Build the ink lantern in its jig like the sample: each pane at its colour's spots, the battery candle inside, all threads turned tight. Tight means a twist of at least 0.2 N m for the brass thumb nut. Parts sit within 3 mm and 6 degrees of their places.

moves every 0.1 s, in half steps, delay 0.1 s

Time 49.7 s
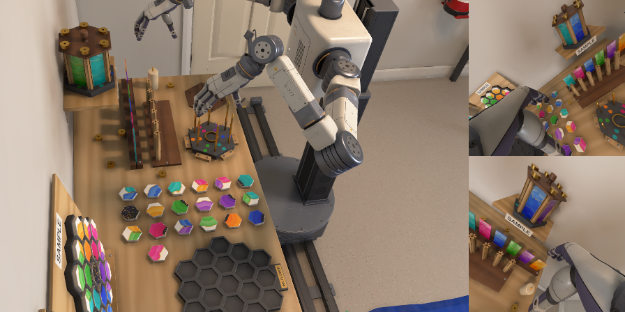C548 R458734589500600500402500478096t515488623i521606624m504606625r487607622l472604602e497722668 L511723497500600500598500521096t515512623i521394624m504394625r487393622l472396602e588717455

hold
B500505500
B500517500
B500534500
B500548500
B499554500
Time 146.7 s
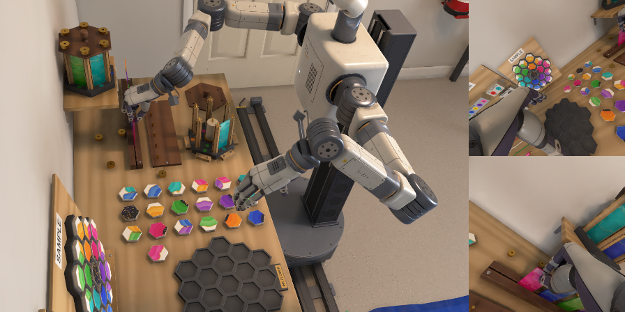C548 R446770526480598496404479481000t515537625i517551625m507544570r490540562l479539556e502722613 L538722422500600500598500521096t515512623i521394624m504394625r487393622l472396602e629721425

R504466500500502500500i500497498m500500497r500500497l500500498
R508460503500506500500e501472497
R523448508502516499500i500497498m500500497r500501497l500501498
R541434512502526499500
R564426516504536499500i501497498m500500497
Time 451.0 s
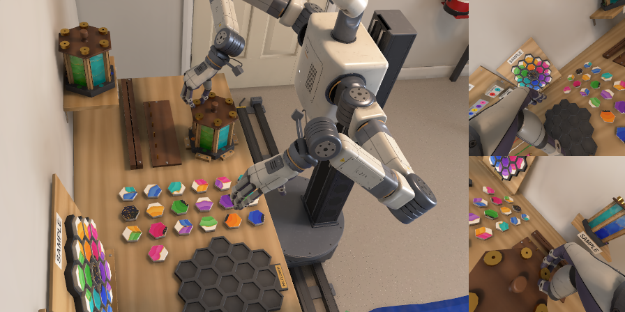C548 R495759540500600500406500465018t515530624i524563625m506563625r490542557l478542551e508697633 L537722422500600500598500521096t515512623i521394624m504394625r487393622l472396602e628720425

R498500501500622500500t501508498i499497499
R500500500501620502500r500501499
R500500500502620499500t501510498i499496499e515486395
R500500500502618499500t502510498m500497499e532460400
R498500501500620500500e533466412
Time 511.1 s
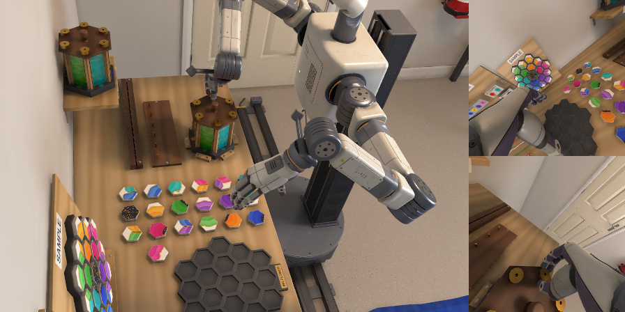C548 R507758550500600500482500598022t514528624i524565625m506565625r490543556l478542551e519677598 L536723422500600500598500521096t515512623i521394624m504394625r487393622l472396602e628720425

Rt500496500i500505500m500504500l501497504
Rt500498500i500502500r500498506l500499503
Rr500499504l501498503
R502502499l501498503
Rr500500502l501499503
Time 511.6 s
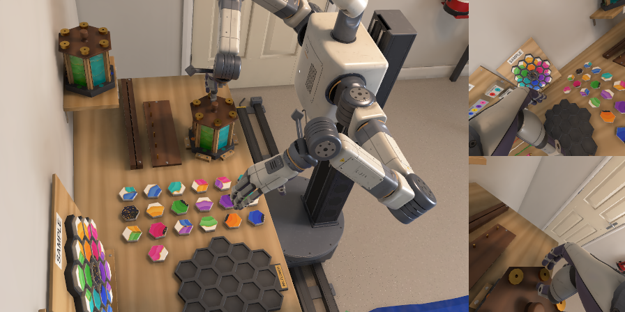C548 R507758550500600500483500599034t515522624i524572625m506571625r490540562l478540555e519677598 L536722422500600500598500521096t515512623i521394624m504394625r487393622l472396602e628720425

Rr500500502
Rr500500502
Rr500500502l500500501
Rl500500501
hold
R500496500500482500500l500501501
R500490500500456500500
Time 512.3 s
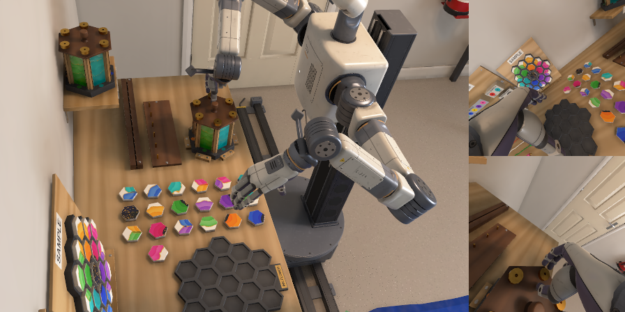C548 R507759550500600500483500598035t515522624i524572625m506571625r490540566l479538559e518677598 L536722422500600500598500521096t515512623i521394624m504394625r487393622l472396602e628720425

R500486500500424500500
R500486500500400500500e508472548
R501490502500384500500e506474566
R500496500500378500500e500482584
R500500500500380500500
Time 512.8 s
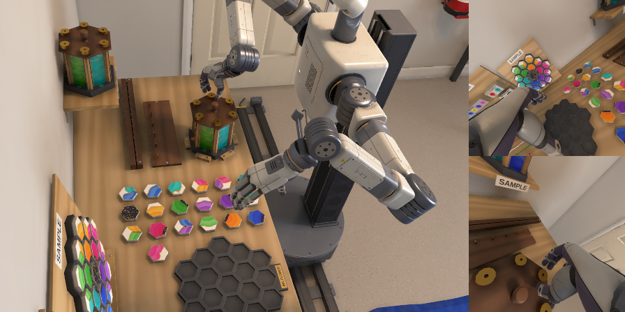C548 R507756550500600500426500567035t515522624i524572625m506571625r490540566l478539559e520672607 L537722422500600500598500521096t515512623i521394624m504394625r487393622l472396602e628720425

R500500500500380500500e490512613
R500500500500378500500
R501500502499378498500e497538630
R499500503499384498500
R499500503497392499500e510536603
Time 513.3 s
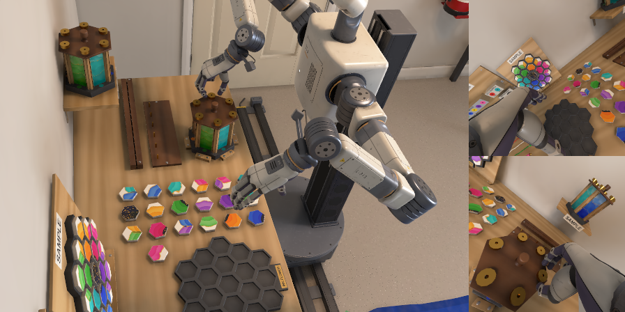C548 R507756550500600501405501470035t515522624i524572625m506571625r490540566l479539559e518676634 L536723422500600500598500521096t515512623i521394624m504394625r487393622l472396602e628720425

R498500501498402501500
R497500499498410501500
R497500499499418498500
R496500500499420498500e483568532
R497500499500420500500e469600525
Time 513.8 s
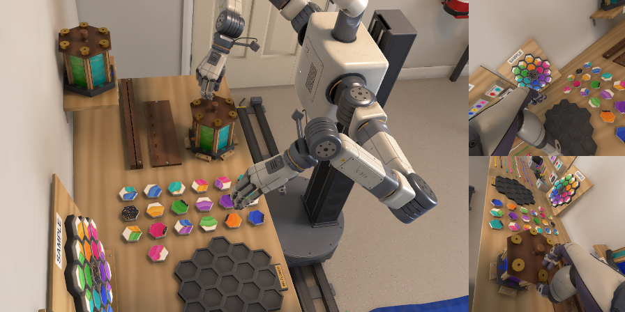C548 R508756550500600501459501409035t515522624i524572625m506571625r490540566l479539559e519686652 L537722422500600500598500521096t515512623i521394624m504394625r487393622l472396602e628720425

R498502501500416500500e461622511
R498502501500410500500e459628488
R498502501500396500500e459612460
R500504500500384500500t500502500i500499500m500499500
R499508498500378500500t501511498i499495499m500495498r500500499l500500499
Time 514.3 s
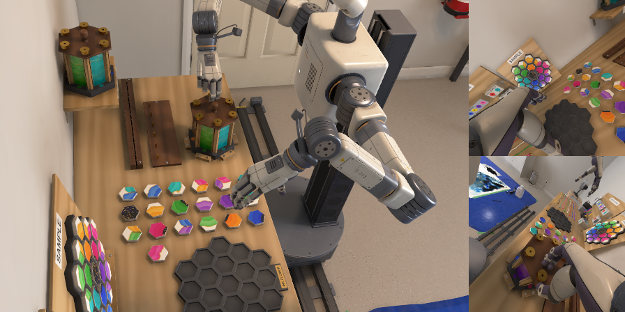C548 R507756550500600501532501405035t515522624i524572625m506571625r490540566l479539559e510713652 L536722422500600500598500521096t515512623i521394624m504394625r487393622l472396602e628720425

R501514497500386500500t500503500i500499500m500499500r500500501l501500500e469530409
R501514497500404500500t501513497i499493499m500493498r500500498l500500499e478514416 Le500500500
R502510499500430500500t500496501i500494501m500494501r500500501l500500501e486502437
R500506500500462500500i500490501m500490501e493504466
Rt500500501i500502500m500502501r500500501 Le497500499
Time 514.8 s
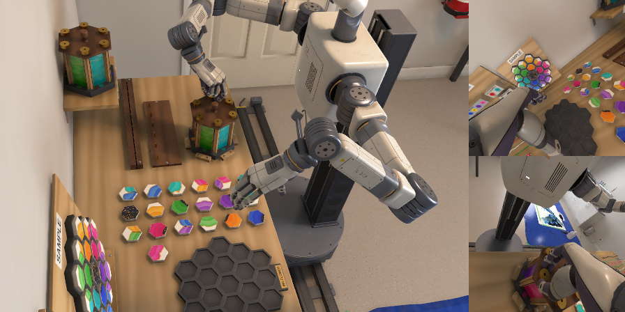C548 R507759550501600499593499463021t516529623i523565625m506565624r490540565l479539559e503721633 L537723422500600500598500521096t515512623i521394624m504394625r487393622l472396602e628720425

R500502500t501514497i499498498m500499498r500500498l501500498
Rt502526492i499493496m500494495r500500497
Rt503531488i499486495m500487494r500500497
Rr500500497l501500497
Rt502527489i498487496m499487495r500500497
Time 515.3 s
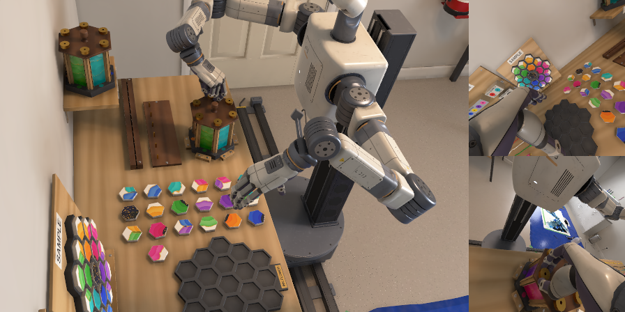C548 R507759550501600500595499468016t516532623i524563624m506563624r490540564l479539558e503722631 L536722422500600500598500521096t515512623i521394624m504394625r487393622l472396602e628720425

R502498499501512502500r500500497
R502500499503544501500r500500497l500500498e508490538
R502500499500574500500m500489496l500500498 Le500500500
R502500499500586500500r500501497l500500498
R502498499498576501500
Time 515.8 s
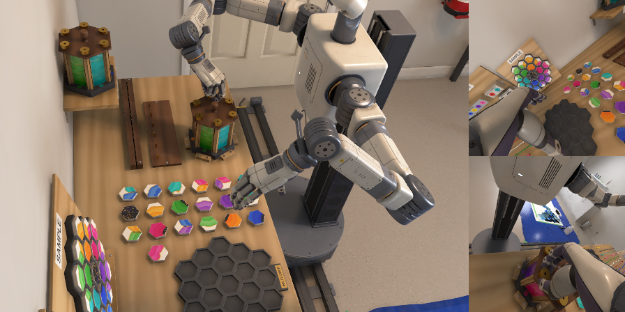C548 R507759550500600501583500445016t515531624i524562624m505562624r490540559l479539554e504720638 L536723422500600500598500521096t515512623i521394624m504394625r487393622l472396602e628721425

R502500499500546500500t503522492i498490497m500492497l500501498
Rt504522492i498491497m500491496r499501498
R501500497500502500500t505521492i498492497m500492496
Rt505524491i498490497m500490496r499501499l500501499
R502500499500500500500t505529488i498488495m500489495r500502499
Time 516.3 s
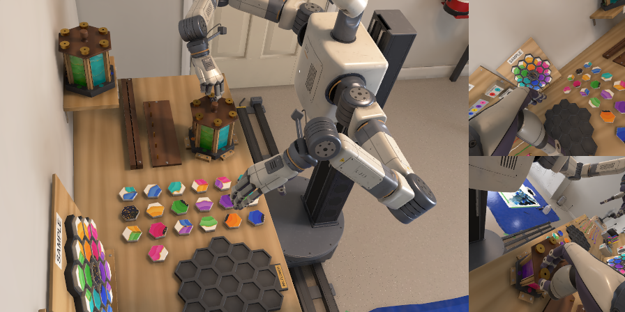C548 R507759550500600500559500419016t514531624i524562625m506562624r490541557l479540552e507718646 L536723422500600500598500521096t515512623i521394624m504394625r487393622l472396602e628720425

R502500499500520500500l500501499
R501500497500546500500
R502498499500544500500i497488496
hold
hold
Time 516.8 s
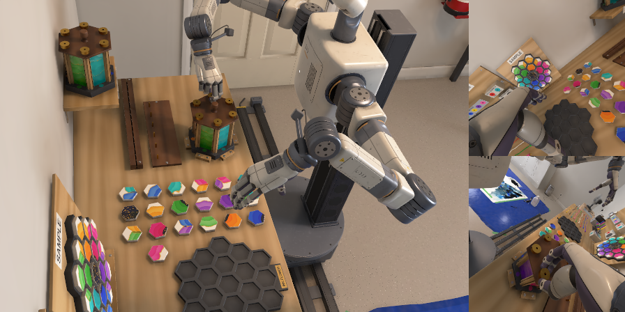C548 R507759550500600500540500408016t514531624i524562624m506562624r490543556l478542551e509717651 L536722423500600500598500521096t515512623i521394624m504394625r487393622l472396602e628720425

Rt507528488
hold
R501500497501510502500
R501500497501536502500
R501498497500548500500e514472525
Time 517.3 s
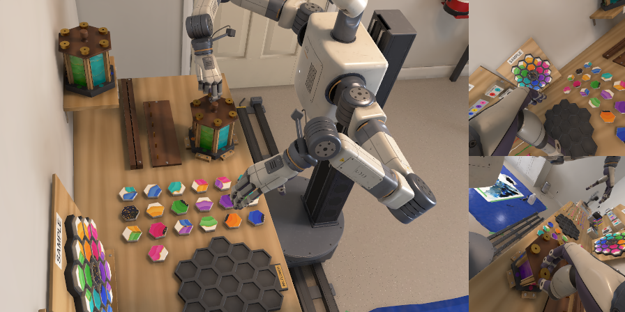C548 R507759550500600500536500407016t515531624i524562625m506562624r490543556l478542551e509717651 L536722422500600500598500521096t515512623i521394624m504394625r487393622l472396602e628720425

R502498499498534501500
hold
hold
Rt508528488
R501498497500502500500
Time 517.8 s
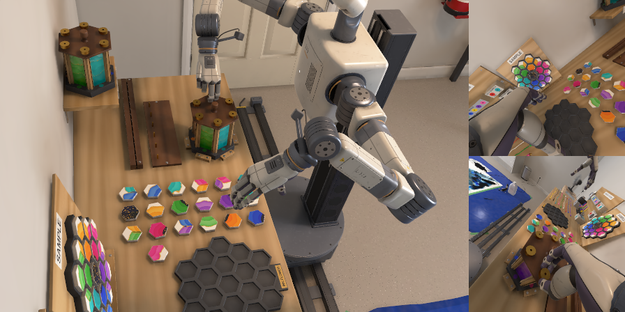C548 R507759550500600500515500401016t514531624i524562624m506563624r490543556l478542551e511713655 L536722422500600500598500521096t515512623i521394624m504394625r487393622l472396602e628720425

R501500497502522499500
R501500497502546499500
R501498497501544502500
hold
hold
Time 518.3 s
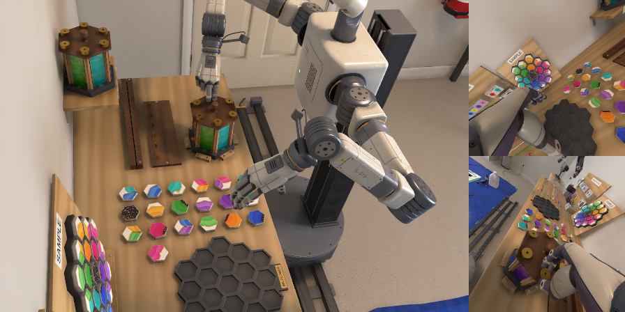C548 R507759550500600500493500400016t514531624i524562624m506563624r490543556l478542551e512710656 L536722422500600500598500521096t515512623i521394624m504394625r487393622l472396602e628720425

Rt510529488i497487495
hold
R499500498500512500500
R499500498500536500500
R499498498500550500500e505468496
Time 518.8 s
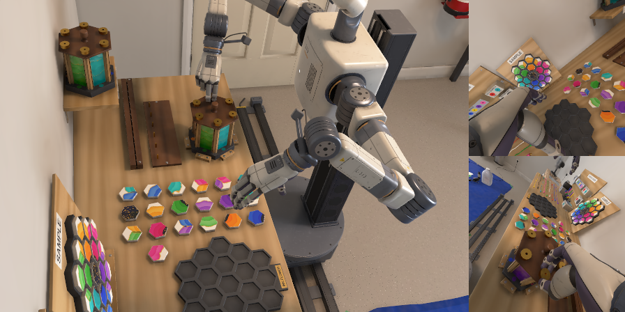C548 R507759550500600500489500401016t514531624i523562624m506563624r490543556l478542551e512709657 L536722422500600500598500521096t515512623i521394624m504394625r487393622l472396602e628720425

R499498498501536502500
hold
hold
Rt512529487m499488495
R497500499502502499500
